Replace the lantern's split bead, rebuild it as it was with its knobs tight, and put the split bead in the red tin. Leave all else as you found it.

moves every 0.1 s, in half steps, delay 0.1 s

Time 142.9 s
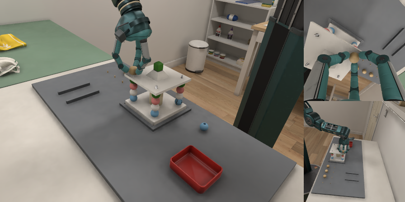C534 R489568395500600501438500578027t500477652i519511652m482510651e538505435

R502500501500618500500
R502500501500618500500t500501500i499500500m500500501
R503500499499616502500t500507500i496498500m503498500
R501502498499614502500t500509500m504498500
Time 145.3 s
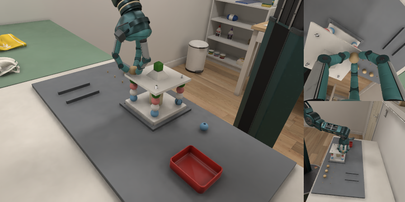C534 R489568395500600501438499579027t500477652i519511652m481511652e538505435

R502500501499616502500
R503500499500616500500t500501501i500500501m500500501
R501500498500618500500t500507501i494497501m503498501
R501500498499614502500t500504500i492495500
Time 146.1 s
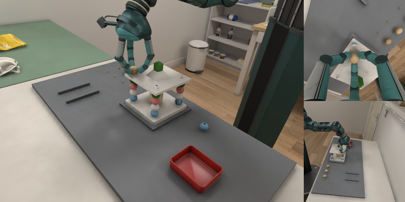C534 R489567395500600500571500571024t500480653i517510653m482510653e559517440

Rt500508496i490494494m509495494
Rt500509496i488493494m511494494
Rt500510495i486492492m512493493
R500500500500494500500
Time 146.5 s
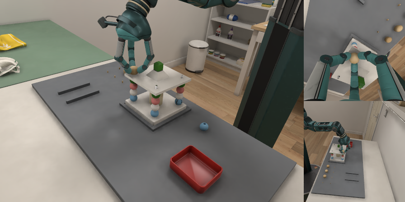C534 R489568395500600500572500569021t500482652i516509652m483510652e559517440

R500500500500484500500i487492493
R502500501500450500500t500509496m512493494
R502500501501412498500
R500500500499388497500t500510495i486492492m513493493
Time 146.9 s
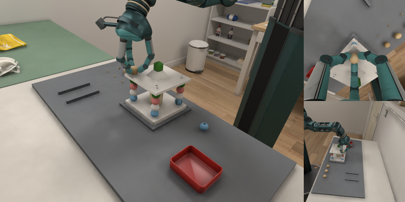C534 R489568395500600501554499584020t500482652i516509652m484509651e558517440

R500500500498382499500t500512494i484491491m514492492
R500500500498382499500t500513494i482490490m516491491
R500500500500382500500t500514493i481489489m517490490
R500500500500384500500
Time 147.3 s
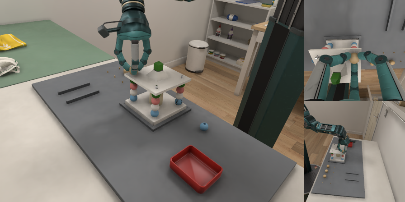C534 R489568395500600501474499596020t500482651i516509652m484509651e547511439

R500500500500384500500t500512494i484491491m515492492
R500500500501404498500t500505498i493496497m506496497
R502500501501434498500t500499500i501500500m499500500
R502500501501478498500t500499500
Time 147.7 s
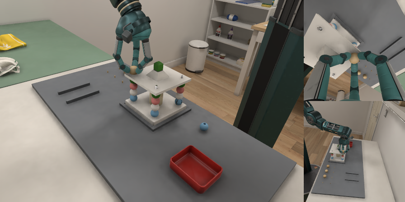C534 R489568395500600500416500554021t500481651i516509652m483510651e535501432

R500500500500520500500t500499500i499500500
R499500502500550500500t500506498i491495496m508495497
R500500500500562500500t500513495i483490491m516491492
R500500500500552500500t500516493i480488488m519489489
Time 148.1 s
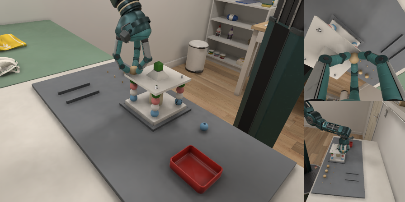C534 R489568395500600501426500567021t500481652i516509652m484510651e535501433

R500500500500532500500
R502500501500510500500t500514493
R502500501500492500500t500510495i485491492m513492493
R500500500500472500500t500509496i487492493m512493494
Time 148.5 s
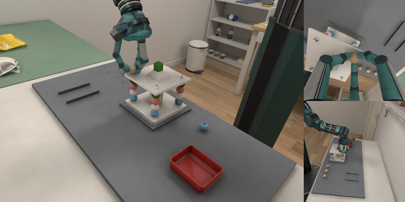C534 R489568395500600501439500579020t500482651i516509652m484509651e539505435

R500498500500456500500t500510495i486491492
R502494501500464500500
R502488501t500511495i485491492m514492493
R500488500t500513494i483490490m516491491
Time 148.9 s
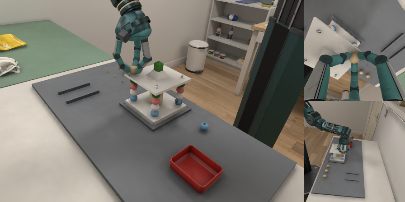C534 R489567395500600501423500563020t500482651i516509652m484509652e536502433

R500490500t500514493i481489489m518489489
hold
hold
Rt500510496i487492493m513493493
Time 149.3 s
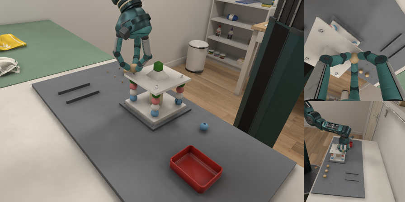C534 R489566395500600501423500563020t500482651i516509652m484509651e536502433

Rt500509496m512493494
R500496500
R499488502497500501500i487492493
R499478506497508501500
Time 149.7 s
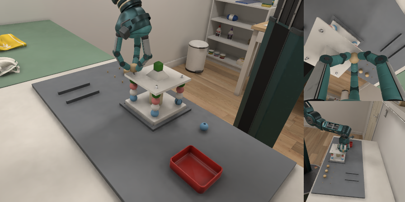C534 R489565395500600501423500563020t500482652i516509652m484509652e536502433

R499468513500520500500
R496476522500530500500
R494492537500532500500
R492512545500534500500
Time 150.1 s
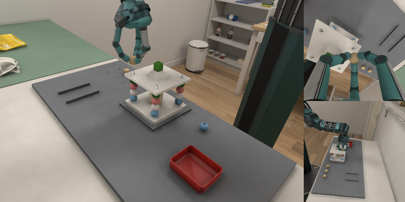C534 R489560398500600500433500574020t500482652i516509652m484509652e538504436

R492522547500536500500
R492530545500536500500
R493534543500536500500
R493536543500538500500
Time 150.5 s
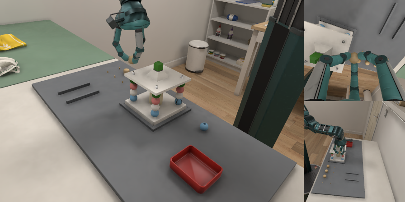C534 R487565408500600500454500589020t500482652i516509652m484509652e542509442

R494538541500538500500
R493540539500536500500
R494542537500536500500
R493544534502538501500
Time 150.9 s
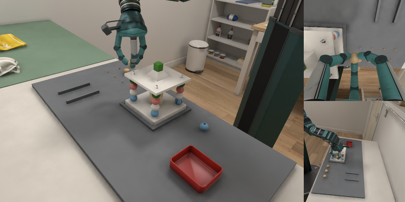C534 R486573416500600500479501598020t500482652i516509652m484509652e546513447

R494544532502538501500
R494546526499536502500
R497548521499534502500
R499542513500530500500
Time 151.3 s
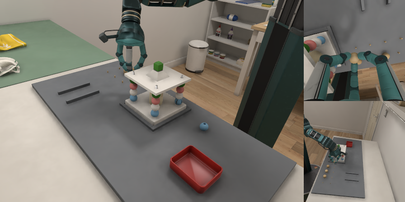C534 R485583422500600500506500600020t500482652i516509652m484509652e550515450

R499532506500522500500
R499516502
R500506500501504503500i488492493m512492493
hold
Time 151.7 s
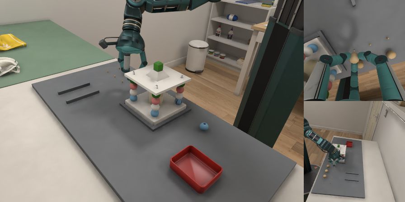C534 R485588424500600500519500598020t500482652i516509652m484509652e551516451

R501500498500500500500
hold
hold
R500508500
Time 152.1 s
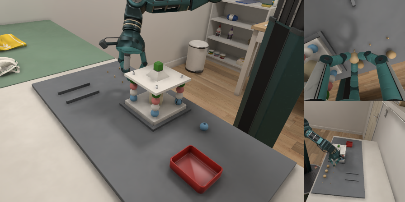C534 R485588424500600500519500598020t500482652i516509652m484509651e552516451

R500516500
R500528500
R499534502i488492494
R500532500
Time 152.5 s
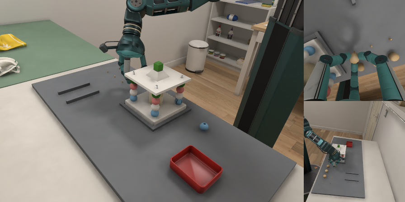C534 R485593424500600500519500598020t500482652i516509652m484509651e551515451

R500526500t500507496i491494495m509494495
R500518500t500502499i497498499m503498499
R500512500t500499500i501500500m499500500
R500506500t500499500
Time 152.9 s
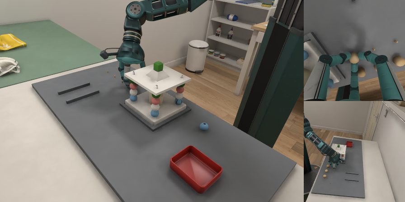C534 R485598424500600500519500598022t500481652i516510652m483510652e548514450

Rt500498500i501501500m499501500
Rt500498500i502501500m498501500
Rt500494500i506503500m495503500
Rt500494500i506503500m494503500
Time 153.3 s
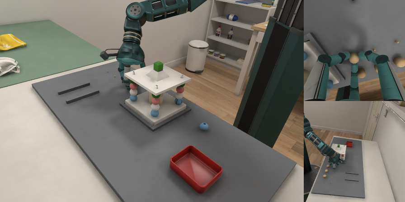C534 R485598424500600500519500598026t500478652i518511652m481511652e548514450

hold
R500496500
R500492500501500498500
R500482500
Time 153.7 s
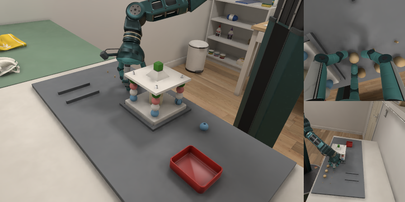C534 R485598424500600500519500598038t500473652i524514652m476514652e548514450

R500472500t500497500i502501500m498501500
R503456499500502500500t500496500i503502500m497502500
R503436497500504500500
R506418492500504500500
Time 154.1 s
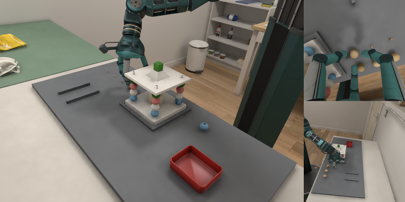C534 R485590424500600500520500598043t500470652i526515652m474515652e550515451

R511408485500506500500
R521408474500506500500
R528414464500506500500
R537426453501506498500
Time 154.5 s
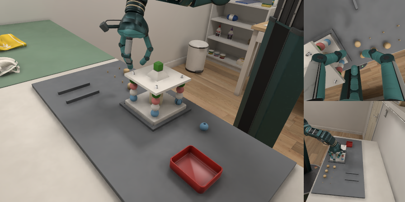C534 R488572420500600500524500597045t500469652i527515652m473516652e556518450

R544440443501506498500
R551456433501506498500
R555466429500506500500
R558478428500506500500
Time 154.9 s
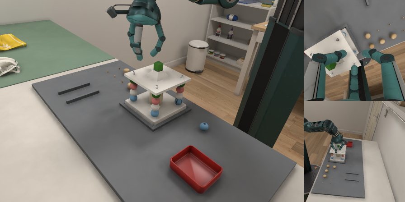C534 R497560407500600501528499596045t500469652i527515652m473516652e561519447

R556488431
R542504447498504499500
R527520466498504499500i499499500m501500500
R512524484t500506500i494496500m505497500
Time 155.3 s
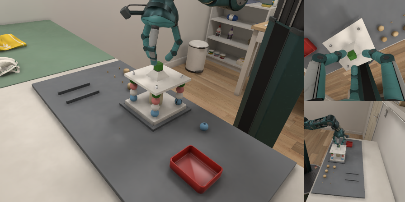C534 R507559395500600500532500595045t500469652i527515652m473516652e566521444

R503520495t500510500i490494500m509495500
R500516500t500510501i490494500m510494501
R499512502t500509501i495497500m508495500
R499506502t500504500i496498500
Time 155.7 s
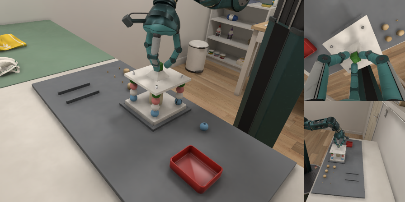C534 R508563393500600500532500595025t500479652i518510653m482511653e568521444

Rt500501499i496498498m503498498
R500502500t500507496i488493494m511494494
Rt500514493i481489489m518490489
Rt500512494i485491491m515491491
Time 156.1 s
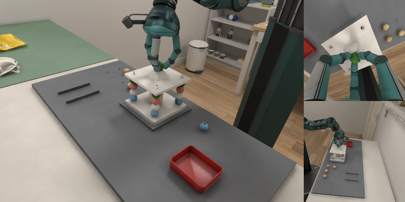C534 R508563393500600500532500595020t500481652i515509652m484509652e568521444

Rt500510495i487493493m513492493
hold
Ri489494494
R501496498m513492493
R501494498
R500490500
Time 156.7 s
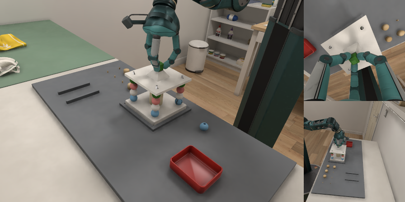C534 R508563394500600500532500595018t500482651i513508651m485509651e568521444

R500486500
R500476500
R500464500
R485460504500504500500m513491493
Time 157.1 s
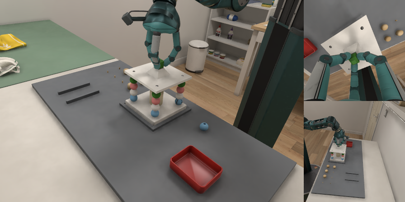C534 R508561393500600500532500595018t500482651i513508651m485509651e567521444

R464460512500508500500t500511495i489493494m514490493
R434468522500512500500t500513494i487492492m516489491
R408478532500514500500t500514493i485491491m518488489
R395488537501516498500t500515492i484490490m518487488
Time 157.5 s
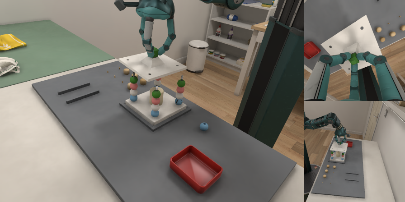C534 R501553396500600500537500593017t500482651i513507651m485509652e561519442

R389494539500518500500i485491491m518487488
R389498539502518501500i486491491m518487488
R390500537501518503500i487492491m518487488
R390500537501518503500i487492491m518486488
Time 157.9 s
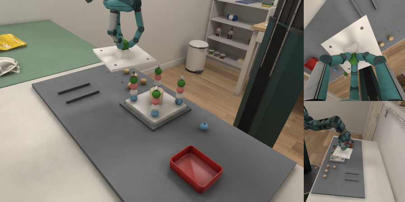C534 R479552404501600500548499588016t500482651i512507650m485509651e546512441

R390502537499518502500i487492492m518486488
R395504535499516502500i487492492m518486488
R403506532499516502500i487492492m518486488
R426508525501512503500i487492492m518485488
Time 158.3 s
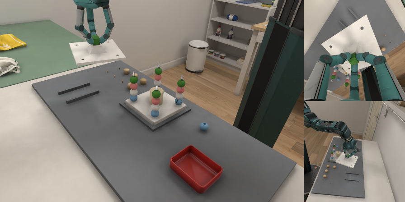C534 R456552412501600500558499581016t500482651i511507650m485509651e530499442

R455508517501508503500m517485488
R480506506m517485488
Ri488492493m517485488
Ri488492493m517484488
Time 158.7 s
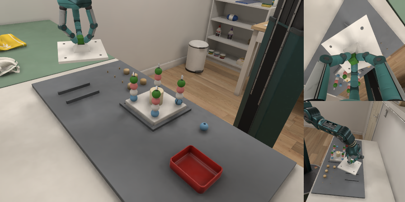C534 R445554416501600500563499577016t500482651i511507650m485509651e520489443

Ri488492493m517484488
Rt499515492i488492492m517484487
R500506500t499515492i488492492m517484487
R502518501t499515492i488492492m517484487e500518500
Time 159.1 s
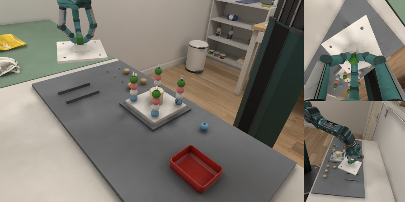C534 R445554416500600500563500577016t500482651i511507650m485509651e520489443

R502532501t499516492i488492493m517484488e500534500
R502546501t499516492i489492493m517484487e500542500
R498548499t499516492i489492493m517483487e497538501
R498546499t499516492i489492493m517483487e498540499
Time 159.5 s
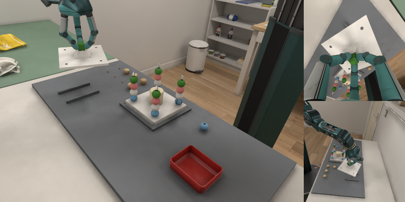C534 R445560416500600500563500577016t500482651i511507650m485509651e521494443

R500544500t499516492i489492493m517483487e500542500
R500538500t499516492i489492494m517483487e500542500
R500538500t499516492i489493494m517483487e500542500
R500538500t499516492i489493494m517483487e500544500
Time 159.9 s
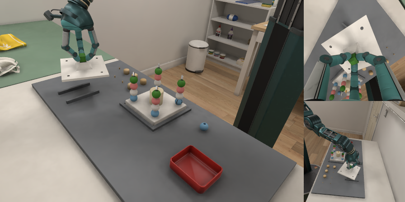C534 R445570416500600500563499577016t500482651i512507650m485509651e520502443

R500542500t499516492i489492494m517483487e500544500
R500542500t499516492i490493494m517483487e500544500
R500542500t499516492i490493494m517482487e500544500
R500536500t499517492i490493494m517482487e502546501
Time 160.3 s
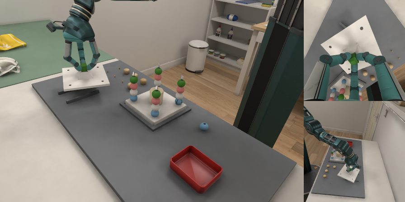C534 R445579416500600500563500577016t500482651i512507651m485509651e520511443

R502524501t499517492i490493494m517482487e502540501
Rt499516492i490493494m517482487e500522500
Rt499516491i490493494m517482487
Rt499516491i491493494m517482487
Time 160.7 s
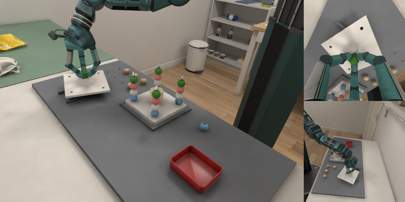C534 R445584416500600500563499577016t500482651i512507651m485509651e521519443

R500500500t499516491i491493494m517482486
Rt499516492i491493494m516482487
R500502500t499516492i491493495m516482487
R499508502t499516492i491493495m516482487
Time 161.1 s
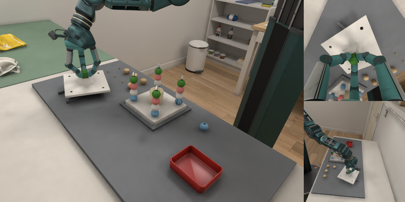C534 R445584416500600500563500577016t500482651i512507650m485509651e521519443

R498514504t499516492i491493495m517481487
R498516504t499516492i491493495m516481487
R499516502t499511495i494496497m512489492
R500512500t500503499i499499499m503497498
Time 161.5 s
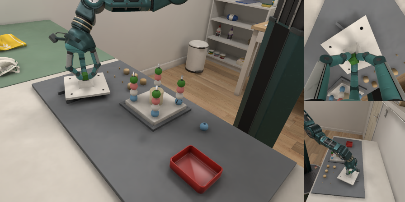C534 R445587416500600500563499577016t500482651i512507651m485509651e520518443

R501508498t500499500i501500500m499500500
R501504498t500499500i501501500m499500500
Rt500498500i502501500m499501500
Rt500498500i502501500m499501500
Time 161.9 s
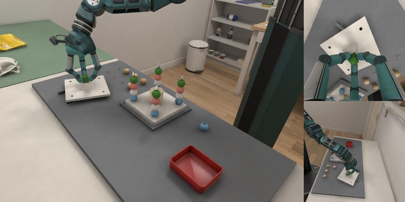C534 R445588416500600500563500577020t500480652i513508651m483510652e519517443

Rt500493500i509505501m494503500
Rt500490500i512507501m491505500
Rt500492500
hold
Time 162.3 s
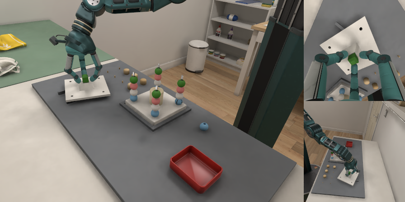C534 R445588416500600500563500577038t500471652i522513652m477514652e519517443

Rt500499501i503502501
R500496500497500501500
R500490500
R499478502
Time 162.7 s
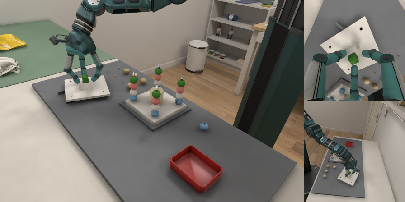C534 R445588416500600499563501577045t500469653i527515653m474515652e520517443

R499466502
R512456497t500502499i498499499
R533452491500498500500t500506498i493496497m506497498
R559452483501496498500t500502500i498499500m501500501
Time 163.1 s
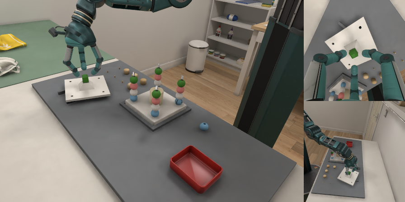C534 R447581416500600499563501577043t500470652i526515652m474515652e522520443

R583452477501494498500t500503499i496498499m503498499
R599456471500494500500t500508497i489494496m510494496
R607460470500494500500t500499501i501501501m500500501
R608464471501494498500
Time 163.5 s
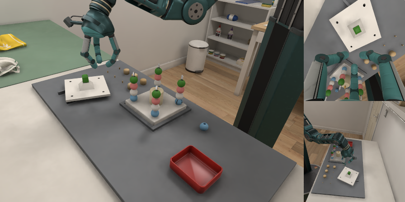C534 R464571410499600499560501580027t500477650i518510650m481511650e534533442

R607466470501494498500t500495502
R607468468501494498500
R609470469501494498500
R610474467499492497500
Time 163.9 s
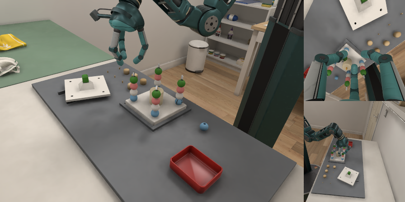C534 R486564404499600499557501582039t500472652i524514653m476514653e547542440

R610480467499492497500
R610490467501494498500
R612500468501494498500
R602518470501494498500
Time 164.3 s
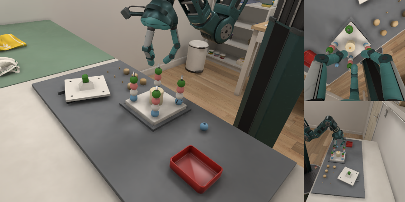C534 R509561398499600499553501585039t500472652i524514653m476514653e558547439

R587542474501494498500
R561556482499496497500
R536560490499496497500
R515550496t500505500i495497500m505497500
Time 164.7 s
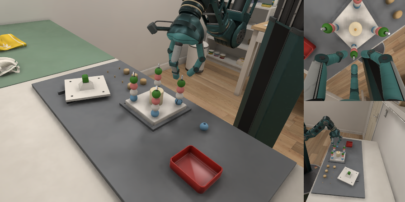C534 R525569393500600499550501587039t500472652i524514653m476514653e572552442

R503536499500498500500t500511500i491495500m509495500
R500520500t500504499i494497498m506496498
R498512499t500501500i498499500m502499500
R500508500t500503500i497498500m503498500
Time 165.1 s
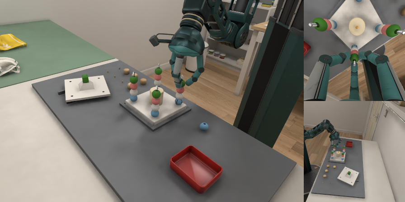C534 R526576392500600500549500587024t500479652i517510652m483510652e576553445

Rt500507498i492496497m508495497
Rt500513494i484491491m516491491
Rt500516492i479488487m521488487
hold
